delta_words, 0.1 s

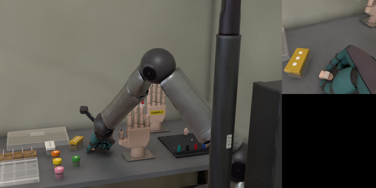R -188 601 1375, -52 82 25, 44 0 90, 14, tips 16 27 124, 15 68 125, 6 44 74, -10 40 66, -21 39 59. Camera 616, 0 27 96, 100 -1 0

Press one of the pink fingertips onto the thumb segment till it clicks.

R left 1 down 1 tipaway 0 close 6t499504500i500495500m500500499r500500500l500500500
